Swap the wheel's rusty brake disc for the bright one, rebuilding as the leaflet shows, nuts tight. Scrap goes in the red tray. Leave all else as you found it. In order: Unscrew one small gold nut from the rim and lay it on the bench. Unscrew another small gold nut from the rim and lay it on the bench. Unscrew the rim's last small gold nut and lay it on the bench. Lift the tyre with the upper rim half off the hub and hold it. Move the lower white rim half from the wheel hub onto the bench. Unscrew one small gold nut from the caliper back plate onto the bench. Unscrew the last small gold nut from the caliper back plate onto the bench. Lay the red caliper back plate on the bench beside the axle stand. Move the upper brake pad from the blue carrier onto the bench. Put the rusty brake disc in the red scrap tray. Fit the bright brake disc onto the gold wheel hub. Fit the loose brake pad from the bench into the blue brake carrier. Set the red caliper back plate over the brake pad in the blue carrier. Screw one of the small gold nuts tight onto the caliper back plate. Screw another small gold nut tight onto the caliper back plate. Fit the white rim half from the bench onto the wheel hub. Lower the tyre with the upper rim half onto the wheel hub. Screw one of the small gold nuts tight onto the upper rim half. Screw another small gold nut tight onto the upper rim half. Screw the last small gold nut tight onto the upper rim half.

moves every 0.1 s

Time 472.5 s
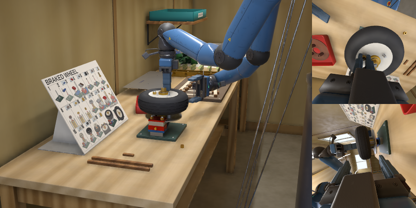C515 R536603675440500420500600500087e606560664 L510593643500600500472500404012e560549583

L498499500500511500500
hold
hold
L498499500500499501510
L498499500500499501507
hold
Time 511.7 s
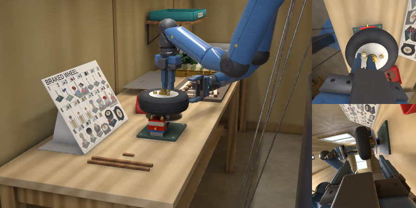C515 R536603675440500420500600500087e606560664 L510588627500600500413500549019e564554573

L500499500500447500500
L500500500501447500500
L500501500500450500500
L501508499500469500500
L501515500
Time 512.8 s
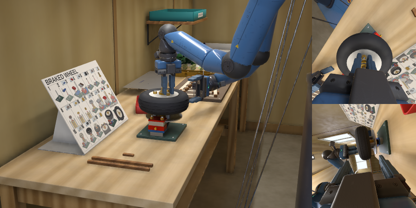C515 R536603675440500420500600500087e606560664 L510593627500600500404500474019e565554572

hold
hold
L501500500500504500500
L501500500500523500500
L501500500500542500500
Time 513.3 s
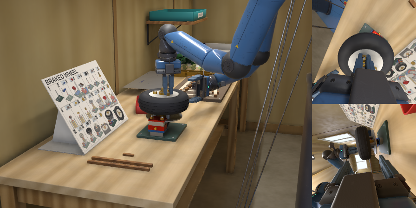C515 R536603675440500420500600500087e606560664 L510593627500600500400500497012e565554572

L500500500500551500500
L500499500500553500500
L500499500500553500500
L500499500500553500500
L500499500500553500500
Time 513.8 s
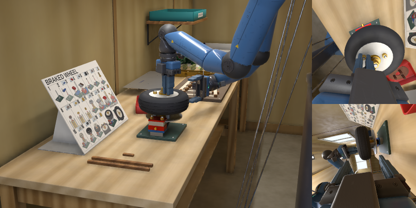C515 R536603675440500420500600500087e606560664 L510593627500600500443500582012e565554572

L500499500500553500500
L500499500500553500500
L500499500500553500500
L500499500501553500500
L500499500500554500500
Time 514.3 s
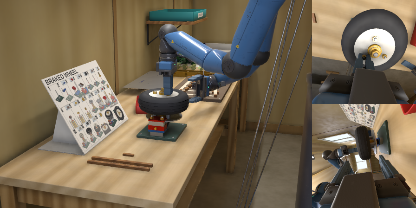C515 R536603675440500420500600500087e606560664 L510593627500600500539500592012e565554572

L500499501500554500500
L500499501500553500500
L500499500500553500500
L500499500500553500500
L500499501500553500500
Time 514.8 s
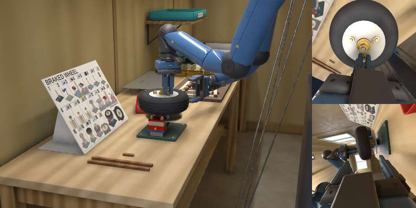C515 R536603675440500420500600500087e606560664 L510593627500600500599500516012e565554572

L500499501500553500500
L501499501500553500500
L501499500500554500500
L501499501500554500500
L501499500500553499500
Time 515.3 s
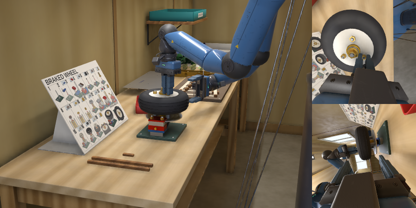C515 R536603675440500420500600500087e606560664 L510593627500600500566500425012e565554572

L501499500500553499500
L502499500500553500500
L502499500500554500500
L502499500499550500500
L501499500499531500500
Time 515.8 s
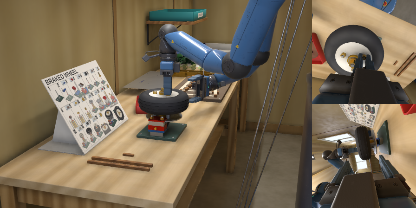C515 R536603675440500420500600500087e606560664 L510593627499600500479500402012e565554572

L502499500500511499500
hold
hold
L501499500499500499510
L501499500500500499507
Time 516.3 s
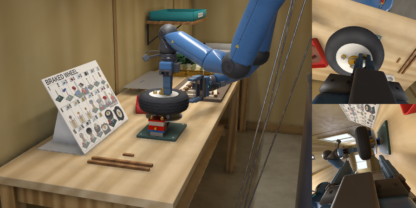C515 R536603675440500420500600500087e606560664 L510593627499600500474500403012e565554572

hold
L501499501500500500500
L500498502
L500490502
L500483501500496500500
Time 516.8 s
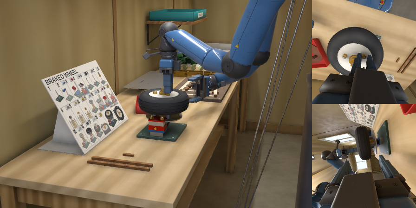C515 R536603675440500420500600500087e606560664 L510590627500600500475500403019e565554572

L500487500500477500500
L500496499500458499500
L500499499500449500500
L500500499500447500500
L500500500500447500500
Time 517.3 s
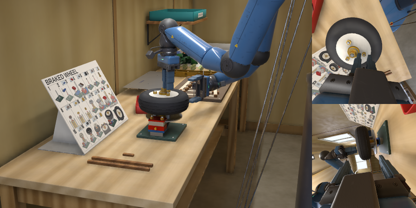C515 R536603675440500420500600500087e606560664 L510588627500600500554500416019e564554573

L500500500500447500500
L500500500500447500500
L501500500500447500500
L501500500500447500500
L500500500500447500500
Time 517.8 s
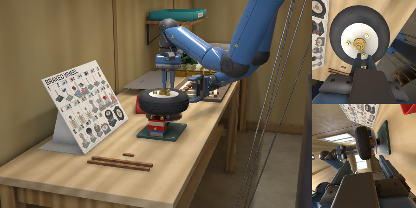C515 R536603675440500420500600500087e606560664 L510588627500600500600500500019e564554573

L500500500500446500500
L500499500500446500500
L500499500500447500500
L500499500501447500500
L500500499501447500500
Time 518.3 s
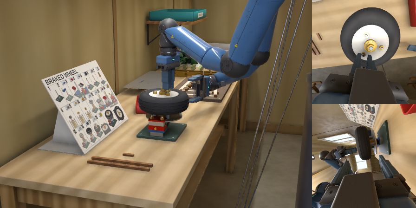C515 R536603675440500420500600500087e606560664 L510588627500600500553500585019e564554573

L500500499500447500500
L500500500500447500500
L500500500500447500500
L500500500500447500500
L500499500500447500500
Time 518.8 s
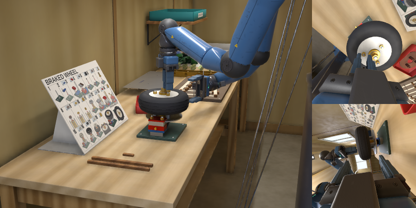C515 R536603675440500420500600500087e606560664 L510588627500600500456500590019e564554573

L501499500500447500500
L501500500500447500500
L500500500501447500500
L500500500501447500500
L500500500500447500500
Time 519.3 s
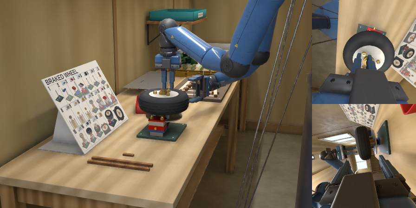C515 R536603675440500420500600500087e606560664 L510588627500600500401500511019e564554573

L500501500500450500500
L500508500500469500500
L500515500500489500500
L500512500
L500505499
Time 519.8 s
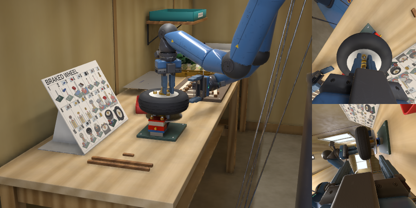C515 R536603675440500420500600500087e606560664 L510593627500600500404500473019e565554572

L500501500
hold
L501500500500500500481
hold
hold
hold
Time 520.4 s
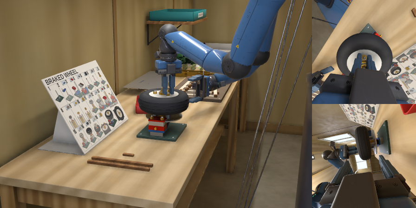C515 R536603675440500420500600500087e606560664 L510593627500600500404500473012e565554572

hold
hold
L500499500500504500500
L500499500500523500500
L500499500500542500500
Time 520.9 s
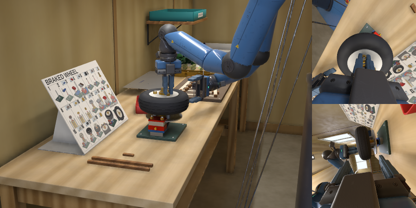C515 R536603675440500420500600500087e606560664 L510593627500600500401500488012e565554572

L500499500500551500500
L500499500500553500500
L500499500500553500500
L500499500500553500500
L500499500500554500500
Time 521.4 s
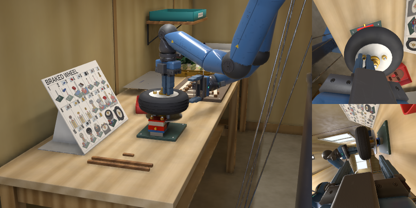C515 R536603675440500420500600500087e606560664 L510593627500600500435500576012e565554572

L500499500500554500500
L500499500500553500500
L500499500500553500500
L500499500500553500500
L501499500500553500500
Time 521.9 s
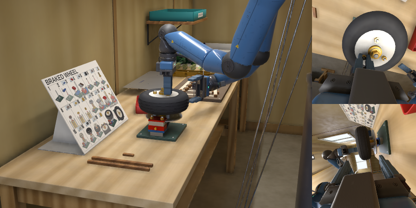C515 R536603675440500420500600500087e606560664 L510593627500600500530500595012e565554572

L501499500500554500500
L501499500500554500500
L500499500500553500500
L500499500500553500500
L500499501500553500500
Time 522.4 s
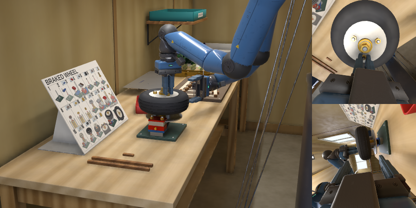C515 R536603675440500420500600500087e606560664 L510594627500600500597500525012e565554572

L500499501499553500500
L501499501500553500500
L502499501500554500500
L502499501500554500500
L502499501500553500500
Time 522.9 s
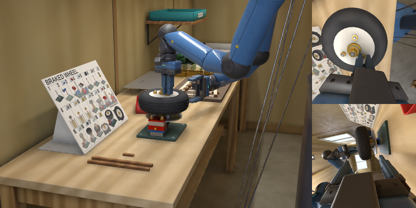C515 R536603674440500420500600500087e606560664 L510593627500600500573500432012e565554572

L502499501500553500500
L502499500500550500500
L502499500500531499500
L502499500500511499500
hold
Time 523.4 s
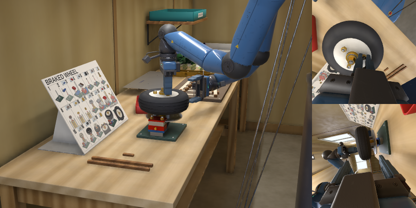C515 R536603675440500420500600500087e606560664 L510593627500600500514500401012e565554572

hold
L502499500500519500500
L502499500500536500500
L502499500499526499500
L501499500499509499500
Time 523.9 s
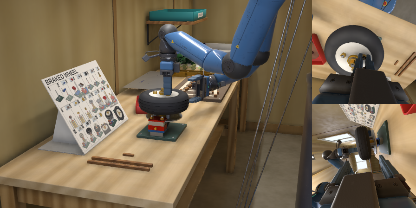C515 R536603675440500420500600500087e606560664 L510594627500600500481500402012e565554572

hold
hold
L502499500500520500500
L502499500500536500500
L504499501500528499500
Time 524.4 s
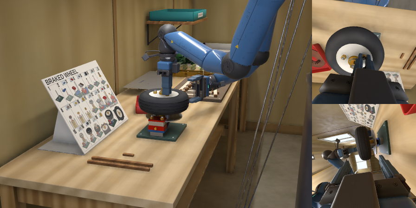C515 R536603674440500420501600500087e606560664 L509593627499600500455500411012e565554572

hold
hold
hold
hold
L503499501500501499510
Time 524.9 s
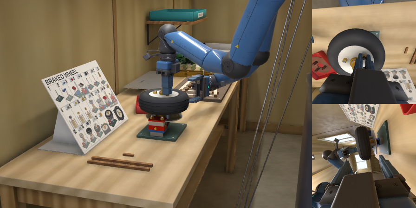C515 R536603675440500420500600500087e606560664 L509593627499600500448500415012e565554572

L503499501500501499507
hold
hold
L503499500
L501493499
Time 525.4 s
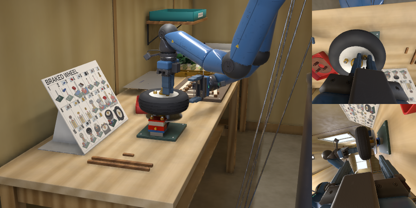C515 R536603675440500420500600500087e606560664 L510593627500600500447500415019e565554572

L499484499500499500500
L499485500500486500500
L500494500500468500500
L500499500500457500500
L500500499500454500500
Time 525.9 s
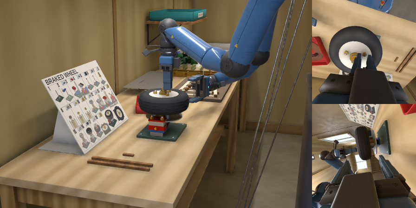C515 R536603675440500420500600500087e606560664 L510588627500600500485500401019e564554573

L500500499500454500500
L500500500500454500500
L500500500500454500500
L500500500500454500500
L501500500500454500500
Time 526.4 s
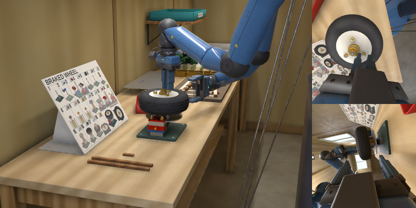C515 R536603675440500420500600500087e606560664 L510588627500600500566500425019e564554573

L501499500500454500500
L500499500500454500500
L500500500500455500500
L500506500500468500500
L500514500500486500500
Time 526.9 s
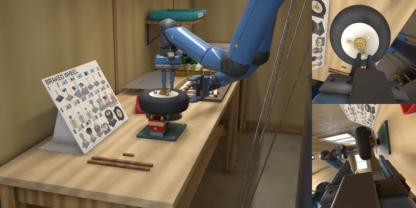C515 R536603675440500420500600500087e606560664 L510589627500600500600500494019e564554573

L500514500
L500507499
L500502500
hold
hold
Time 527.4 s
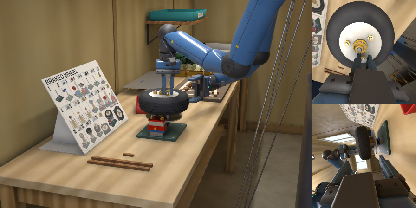C515 R536603675440500420500600500087e606560664 L510593627500600500600500497019e565554572

L500500500500500500481
hold
hold
hold
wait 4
L501499499500505500500
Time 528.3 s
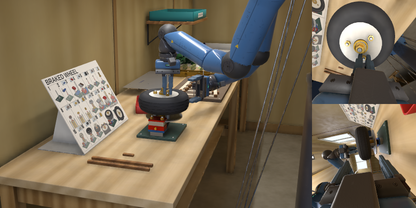C515 R536603675440500420500600500087e606560664 L510593627500600500600500497012e565554572

L501499499500518500500
L501499499500529500500
L502499500500534500500
L502499500500532499500
L503499500500520499500
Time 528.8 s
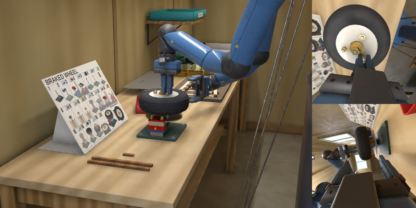C515 R536603675440500420500600500087e606560664 L509593627499600500588500453012e565554572

hold
hold
L504499501500516499500
L504499501500531499500
L504499501500536499500
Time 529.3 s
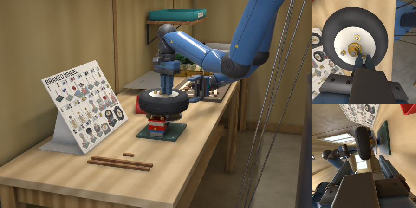C515 R536603674440500420500600500087e606560664 L509593626499600500573500432013e565554572

L504499501500534499500
L504499501500522500500
hold
hold
hold
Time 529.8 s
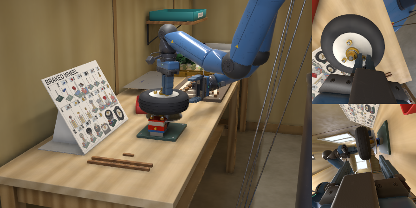C515 R536603675440500420500600500087e606560664 L510593627499600500548500412013e565554572

L502499501500501499510
L502499501500501499505
hold
hold
hold
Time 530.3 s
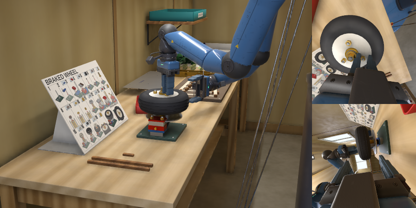C515 R536603675440500420500600500087e606560664 L510593627500600500547500412018e565554572

hold
L500500500
hold
hold
hold
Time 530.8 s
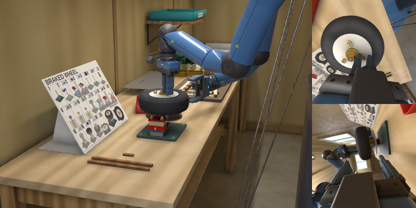C515 R536603675440500420500600500087e606560664 L510593627500600500547500412018e565554572

L500492500501500501500
L500483500503499502500
L502479499506491502500
L506480497508481502540
L510485493509473500540
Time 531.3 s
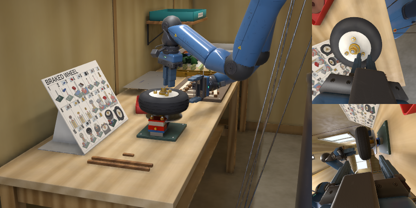C515 R536603675440500420500600500087e606560664 L512584626496600509563510423018e567555570

L513491490510467496540
L516495488509462493540
L518497486508460491540
L520499484506459491540
L521500482504459491534
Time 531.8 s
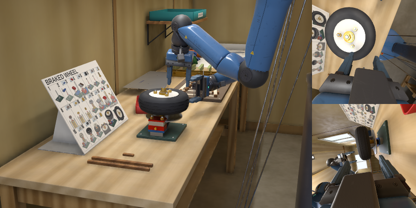C515 R536603675440500420500600500087e606560664 L521582618497598522599505487067e576559560

L522500482505460493500
L521500482505461497500
L518500483505464500500
L515499485505468501500
L511499488505473502500
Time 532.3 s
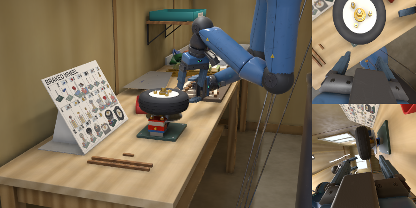C515 R536603675440500420500600500087e606560664 L531582609484595526585500552080e592561546

L509500491504478502500
L506500493502484502500
L504500495501490501500
L502500497501495500500
L501500499
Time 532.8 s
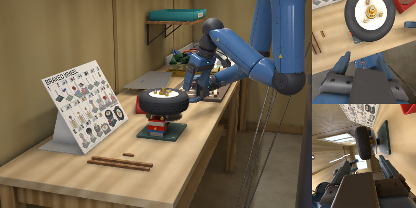C515 R536603675440500420500600500087e606560664 L533582606476594525572500570080e598560539

hold
hold
hold
hold
hold
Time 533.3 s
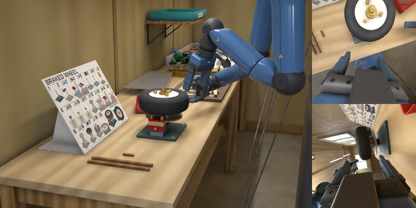C515 R536603675440500420500600500087e606560664 L533582606476594525572500570080e598560539

hold
hold
hold
hold
hold
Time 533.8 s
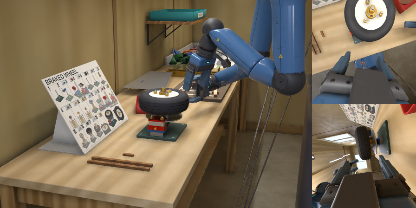C515 R536603675440500420500600500087e606560664 L533582606476594525572500570080e598560539

done
